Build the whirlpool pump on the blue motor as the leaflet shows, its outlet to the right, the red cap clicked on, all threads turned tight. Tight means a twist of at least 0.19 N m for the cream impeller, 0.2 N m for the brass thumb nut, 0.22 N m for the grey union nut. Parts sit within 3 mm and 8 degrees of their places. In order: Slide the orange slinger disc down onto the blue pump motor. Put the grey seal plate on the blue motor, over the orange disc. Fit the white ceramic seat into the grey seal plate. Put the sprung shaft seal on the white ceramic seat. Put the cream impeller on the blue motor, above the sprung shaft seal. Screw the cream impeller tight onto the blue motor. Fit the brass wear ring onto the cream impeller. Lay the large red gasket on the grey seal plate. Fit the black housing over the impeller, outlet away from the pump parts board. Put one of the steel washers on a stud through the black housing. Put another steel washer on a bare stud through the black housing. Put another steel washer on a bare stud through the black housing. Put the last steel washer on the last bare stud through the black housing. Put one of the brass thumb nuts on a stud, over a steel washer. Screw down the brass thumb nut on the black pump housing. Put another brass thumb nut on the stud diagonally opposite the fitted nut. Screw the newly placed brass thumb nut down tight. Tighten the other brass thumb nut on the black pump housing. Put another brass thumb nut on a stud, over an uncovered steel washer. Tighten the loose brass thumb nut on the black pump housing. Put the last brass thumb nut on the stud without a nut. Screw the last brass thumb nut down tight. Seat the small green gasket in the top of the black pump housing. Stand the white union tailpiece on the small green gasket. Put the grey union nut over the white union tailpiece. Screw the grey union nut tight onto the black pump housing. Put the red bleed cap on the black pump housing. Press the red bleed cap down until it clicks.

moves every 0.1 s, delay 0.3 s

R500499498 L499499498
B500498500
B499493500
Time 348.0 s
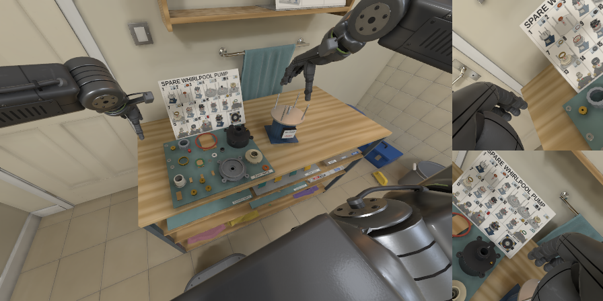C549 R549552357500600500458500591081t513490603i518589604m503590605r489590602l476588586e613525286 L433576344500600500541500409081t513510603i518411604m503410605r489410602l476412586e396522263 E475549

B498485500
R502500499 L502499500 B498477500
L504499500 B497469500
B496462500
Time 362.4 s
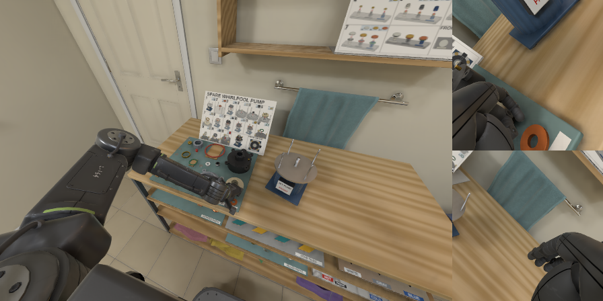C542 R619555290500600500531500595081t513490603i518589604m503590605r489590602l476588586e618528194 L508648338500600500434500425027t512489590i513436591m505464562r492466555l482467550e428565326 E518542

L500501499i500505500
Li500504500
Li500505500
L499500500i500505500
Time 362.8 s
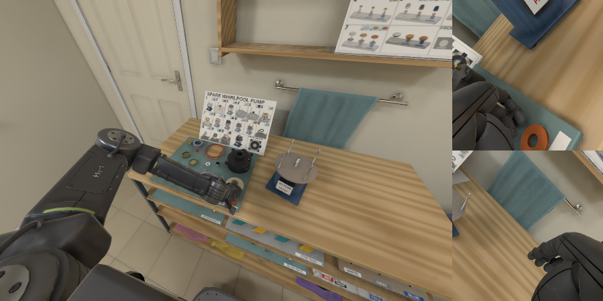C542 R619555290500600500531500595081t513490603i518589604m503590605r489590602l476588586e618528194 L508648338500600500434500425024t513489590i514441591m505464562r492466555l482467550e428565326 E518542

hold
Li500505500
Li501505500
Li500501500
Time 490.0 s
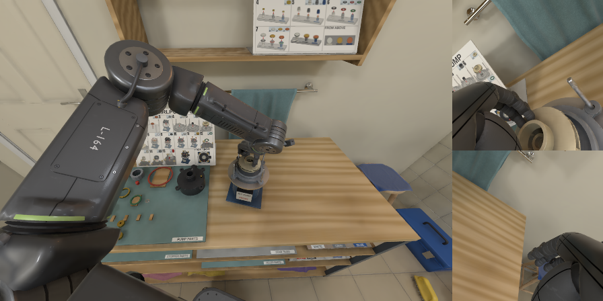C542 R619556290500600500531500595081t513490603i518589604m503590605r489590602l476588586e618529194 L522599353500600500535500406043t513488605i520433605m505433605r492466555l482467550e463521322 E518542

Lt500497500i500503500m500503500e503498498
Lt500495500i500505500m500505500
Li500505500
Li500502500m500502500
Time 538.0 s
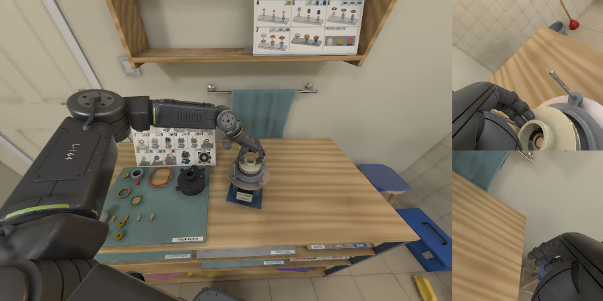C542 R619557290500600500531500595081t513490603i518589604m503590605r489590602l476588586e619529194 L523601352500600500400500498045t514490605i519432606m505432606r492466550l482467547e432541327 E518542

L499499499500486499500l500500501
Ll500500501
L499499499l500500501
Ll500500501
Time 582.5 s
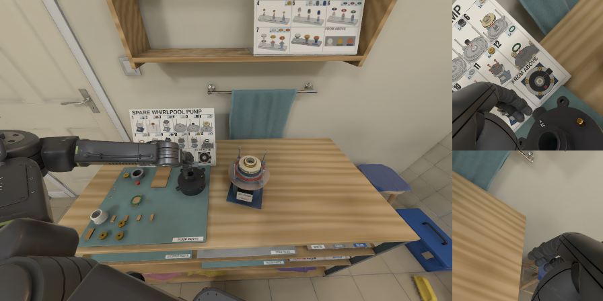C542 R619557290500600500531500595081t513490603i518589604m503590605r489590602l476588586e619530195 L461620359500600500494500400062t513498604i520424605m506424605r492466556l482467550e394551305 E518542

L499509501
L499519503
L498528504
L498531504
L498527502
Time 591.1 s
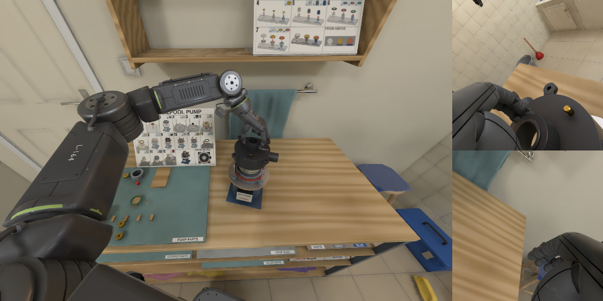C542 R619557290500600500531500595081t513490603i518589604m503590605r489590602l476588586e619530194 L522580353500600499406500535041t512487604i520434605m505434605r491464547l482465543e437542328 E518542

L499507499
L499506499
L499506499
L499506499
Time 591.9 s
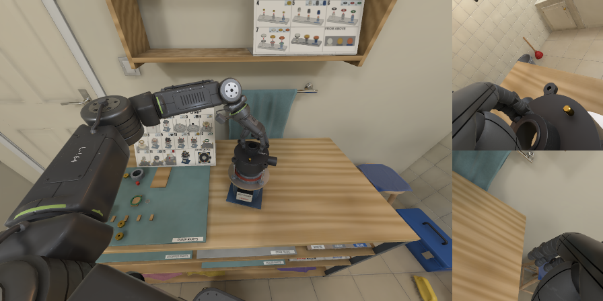C542 R619557290500600500531500595081t513490603i518589604m503590605r489590602l476588586e619530194 L522585353500600499406500535041t512487604i520434605m505434605r491464547l482465543e436545328 E518542

L499506499
L499505499
L499504499
hold
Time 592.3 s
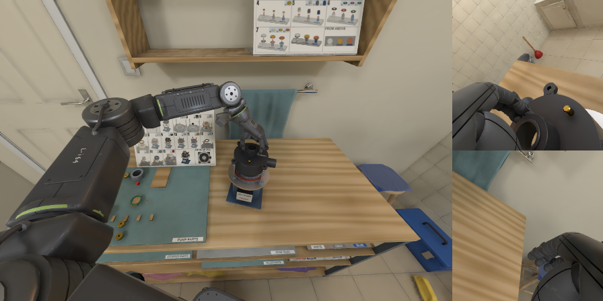C542 R619557290500600500531500595081t513490603i518589604m503590605r489590602l476588586e619530194 L522588353500600499406500535041t512487604i520434605m505434605r491464547l482465543e436546328 E518542

L499502498
hold
L499501499
L499501499
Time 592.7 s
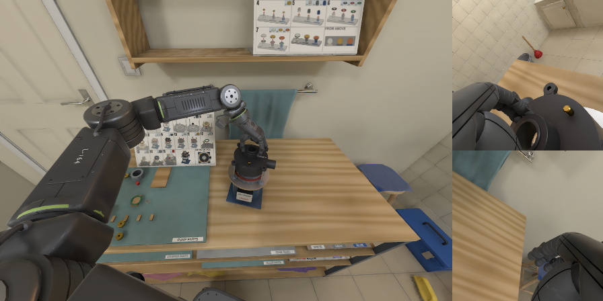C542 R619557290500600500531500595081t513490603i518589604m503590605r489590602l476588586e619530194 L522589353500600499406500535041t512487604i520434605m505434605r491464547l482465543e436547328 E518542

L499501499
L499502499
L498504499
L498505499
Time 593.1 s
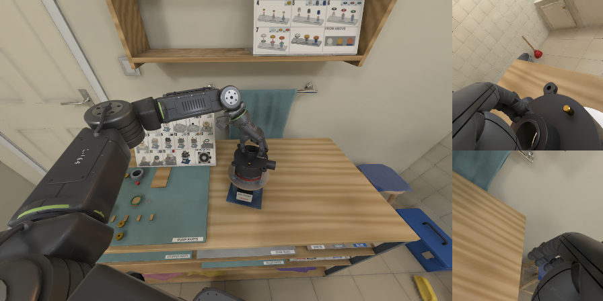C542 R619557290500600500531500595081t513490603i518589604m503590605r489590602l476588586e619530194 L522590353500600499406500535041t512487604i520434605m505434605r491464547l482465543e436547328 E518542

L498506499
L499506499
L499506499
L499506499
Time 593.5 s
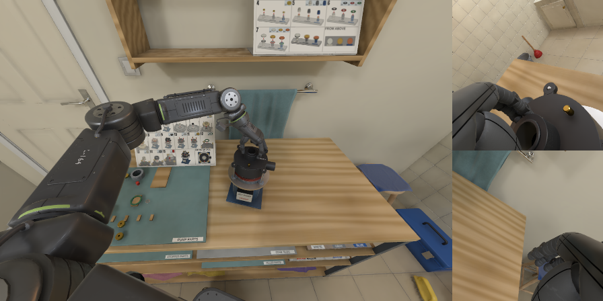C542 R619557290500600500531500595081t513490603i518589604m503590605r489590602l476588586e619530194 L522592353500600499406500535041t512487604i520434605m505434605r491464547l482465543e436548328 E518542

hold
L498503499
hold
L499501499
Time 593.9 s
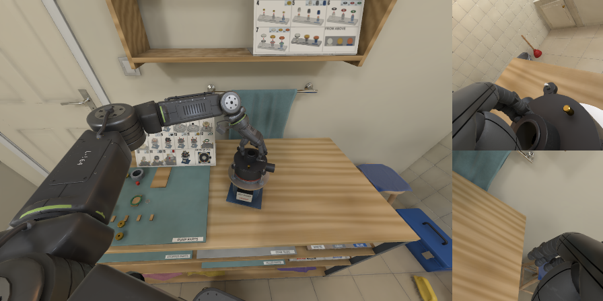C542 R619557290500600500531500595081t513490603i518589604m503590605r489590602l476588586e619530194 L522594353500600499406500535041t512487604i520434605m505434605r491464547l482465543e436549328 E518542

L499500499
hold
hold
L499500499t501491499i500505499m500504499
Lt500501500i500501500m500501500
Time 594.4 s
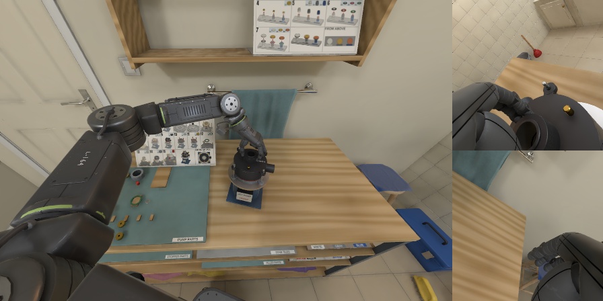C542 R619557290500600500531500595081t513490603i518589604m503590605r489590602l476588586e619530194 L522595353500600500406500535041t512487604i520434605m505434605r491464547l482465543e436550329 E518542

Li500499500m500499500
Lt500501500i500498500m500498500
Lt500501500i500497500m500497500
Lt500502500i500497500m500497500
Lt500507500i500493500m500494500r500500502l500501502
Lt500506500r500501503
Lm500496500r500501506l501502505
Lr500501505l500501503
Ll500500503
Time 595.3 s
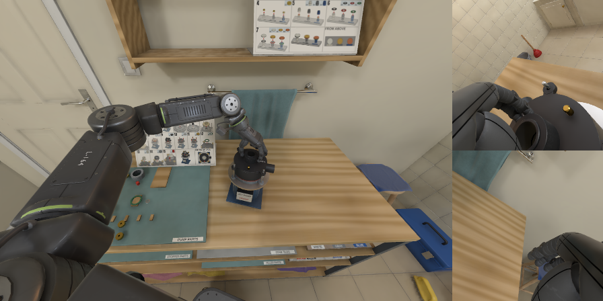C542 R619557290500600500531500595081t513490603i518589604m503590605r489590602l476588586e619530194 L522595353500600499406500535053t512493604i520428605m505428605r491464548l482465544e436550328 E518542

Ll500500501
Lr500500502l500500501
Ll500500501
L498495499
L498487499l501500501
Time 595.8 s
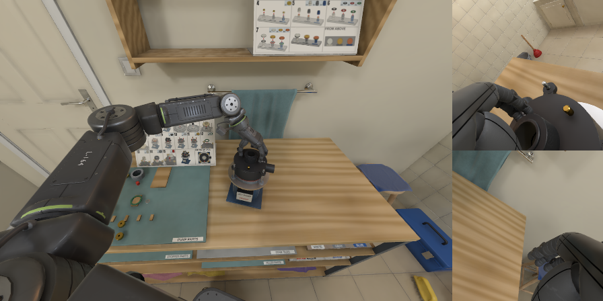C542 R619557290500600500531500595081t513490603i518589604m503590605r489590602l476588586e619530194 L522595353500600499406500535059t512496604i520425605m505426605r491466554l482467548e436550329 E518542

L499478499
L499472499
L499473499
Ll500501501
Lr500501500
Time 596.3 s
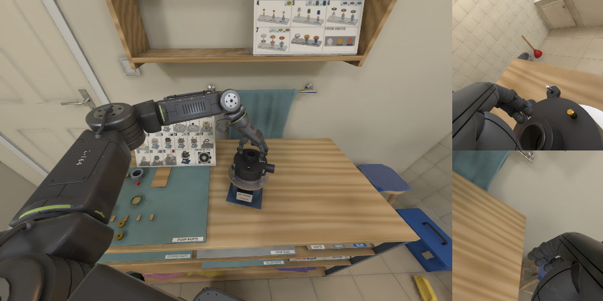C542 R619557290500600500531500595081t513490603i518589604m503590605r489590602l476588586e619530194 L522592352500600500406500535059t512496604i520425605m505426605r491466555l482467549e436549328 E518542

hold
L499498500
hold
hold
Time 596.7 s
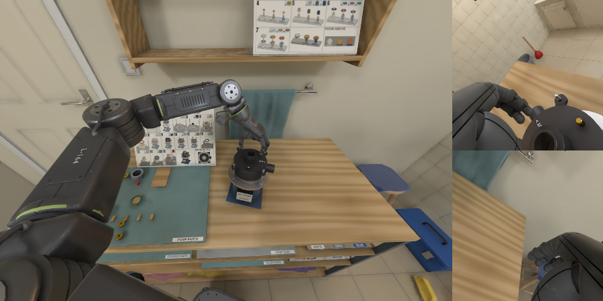C542 R619557290500600500531500595081t513490603i518589604m503590605r489590602l476588586e619530194 L522586353500600499406500535059t512496604i520425605m505426605r491466555l482467550e436546328 E518542

Li499499500
Lt500503500i497496500m499509498
Lt500508500i495491500m499528484
Lt500512499i494488499m499535469
Lt500511499i495490498m500528465
Li498495499m500511474
Li498499499m501503489
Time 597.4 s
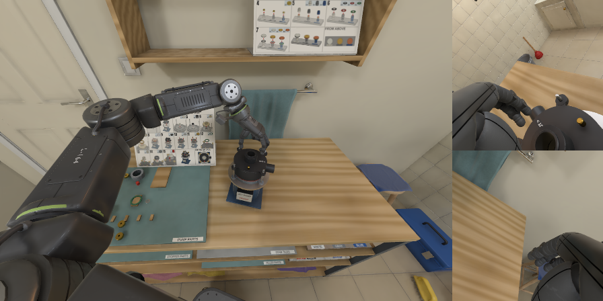C542 R619557290500600500531500595081t513490603i518589604m503590605r489590602l476588586e619530194 L522586353500600499406500535058t512499604i518421606m505436602r491467555l482468550e436546328 E518542

Lm501501494
Lm501501496
Li500499500
hold
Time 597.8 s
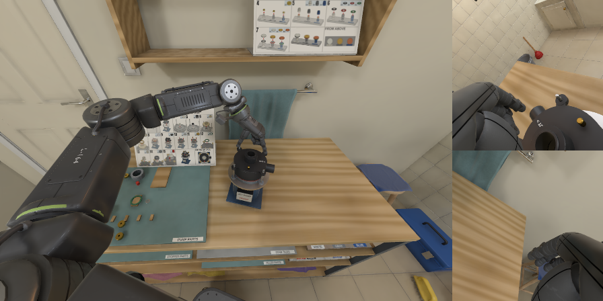C542 R619557290500600500531500595081t513490603i518589604m503590605r489590602l476588586e619530194 L522586353500600499406500535060t512510603i513412604m505463566r491467555l482468550e436546328 E518542

hold
hold
L491491502500499500500t500495501i500505501
L482485505500497500500t501491500i500510499
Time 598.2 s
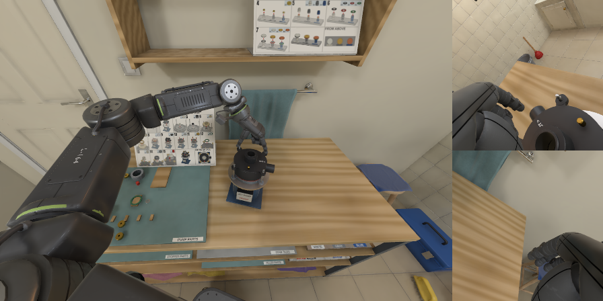C542 R619557290500600500531500595081t513490603i518589604m503590605r489590602l476588586e619530194 L522586353500600499406500535061t512510603i513411604m506464562r491467555l482468550e436546328 E518542

L465492511500493500500t500489495i500511496e473497493
L450506515500490500500t500487489i500512489e461501489
L439520516500487500500t500489487i500511488
L433527516500485500500t501490490i501510491
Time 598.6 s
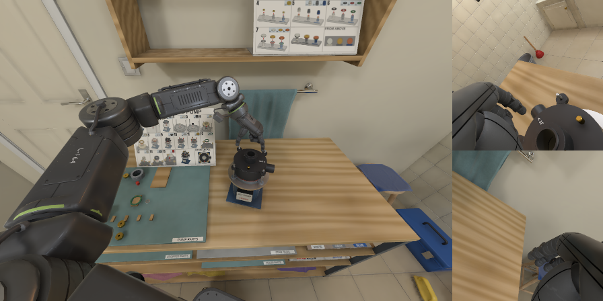C542 R619557290500600500531500595081t513490603i518589604m503590605r489590602l476588586e619530194 L520583354500600500406500533050t513504604i513419604m506464562r491467555l482468550e435546328 E518542

L431530513500483500500t501489495i501510496
L430530510500482500500t501489498i501509499
L430530507500480500500t500494499i500505499m500500499l500500499e447511468
L430531504500478500500t500501500i500501500m500499500l500499500
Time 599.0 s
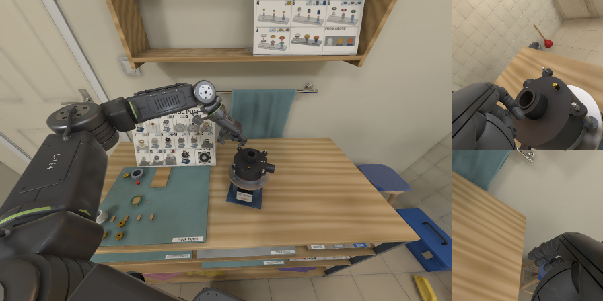C542 R619556290500600500531500595081t513490603i518589604m503590605r489590602l476588586e619530194 L502589359500600500402500520029t513490591i513433592m506464562r491467555l482468550e422547324 E518542

L432531500500476501500t500501500i500502500
L434530497500475501500m500500501
L438528495500475501500t500497500
L443526493500474500500t500495499i501505499m500500499
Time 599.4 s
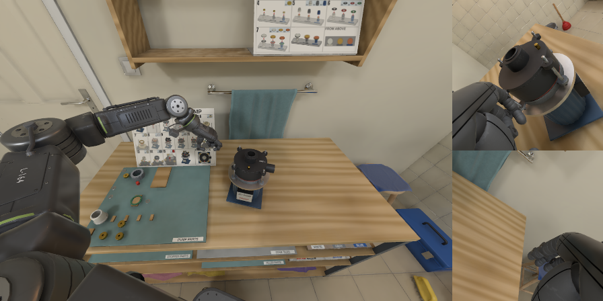C542 R619557290500600500531500595081t513490603i518589604m503590605r489590602l476588586e619530194 L481598362501600500400501498019t514483590i514439591m506463562r491467555l482467550e405551315 E518542

L447525491500474500500t501487496i502512495m500500497r500499498l501500498
L451523490500474500500t500499500i500501500m499500500r500499500l501500500
L454522488500474500500t500502501i499496501m500500501r500500501
L457521488500474500500
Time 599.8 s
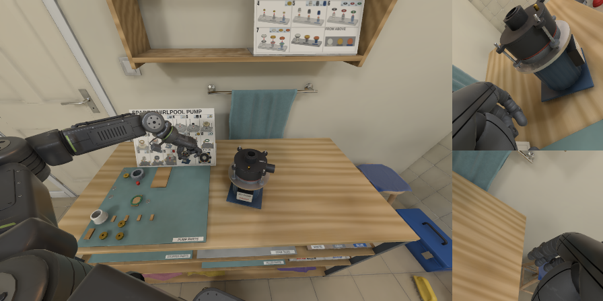C542 R619557290500600500531500595081t513490603i518589604m503590605r489590602l476588586e620530194 L462607360500600500404500472014t514480590i514443591m506463562r491467555l482467550e392554303 E518542

L460520486500474500500
L462519486500474500500
L464518485500474500500
L465518485500474501500
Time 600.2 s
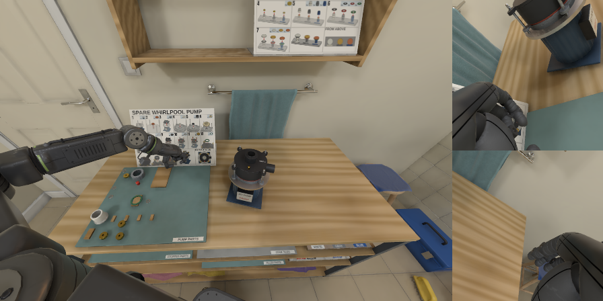C542 R619557290500600500531500595081t513490603i518589604m503590605r489590602l476588586e620530195 L448614357500600500416500446014t514479590i514442591m505463562r492466556l482467550e384555291 E518542

L466518485500474501500
L468518484500474501500
L470517484500474500500e493501473
L471517483500474500500e494502474
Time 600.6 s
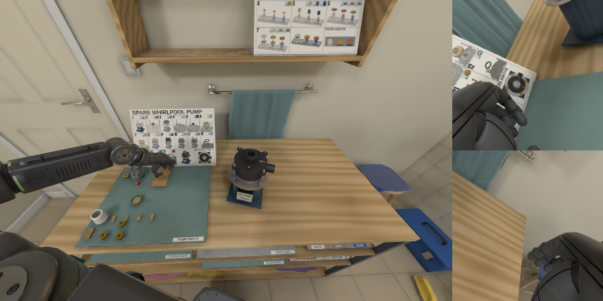C542 R619557290500600500531500595081t513490603i518589604m503590605r489590602l476588586e620530195 L437620353500600500434500425015t514480590i514442591m506463562r492466556l482467550e379555280 E518542

L472516483500474500500
L473516482500474500500
L473516482501474500500
L475515482501475500500
